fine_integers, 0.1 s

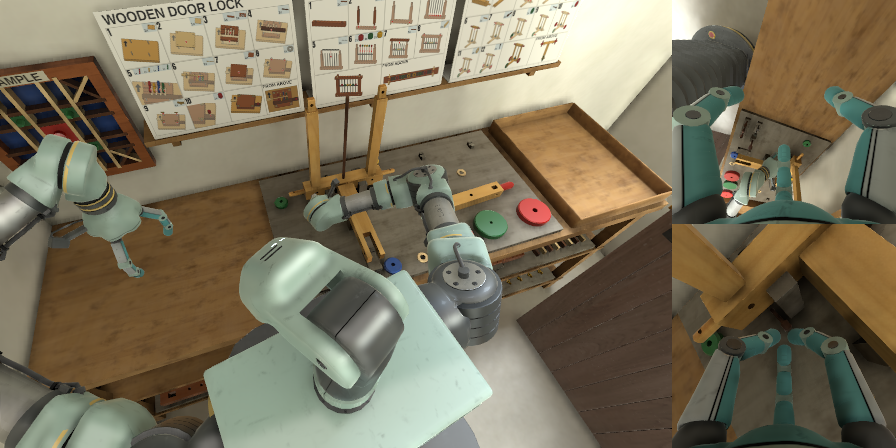R 585 -248 879, 58 -30 -76, -81 -22 -54, 11, tips 0 -14 147, 12 7 147, -12 7 147. L 473 228 1169, 0 0 -100, 71 70 0, 100, tips 0 58 147, 50 -29 147, -50 -29 147. Base. Camera -26 47 1780, 49 -28 -83, -47 -88 2
58493,-24808,87857,-20974,18493,-10073,1133,0,-1352,14706,1194,677,14663,-1179,708,14692,47304,22791,116855,-12056,-28976,-12,10005,0,5837,14660,5017,-2876,14702,-5022,-2875,14701,0,0,0

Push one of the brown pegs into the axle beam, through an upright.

58565,-24930,87797,-18361,19104,-10387,1123,0,-1275,14686,1134,640,14681,-1136,663,14665,47301,22794,116856,-12056,-28974,-15,10046,0,5889,14662,5048,-2885,14701,-5054,-2885,14700,0,-4,-2
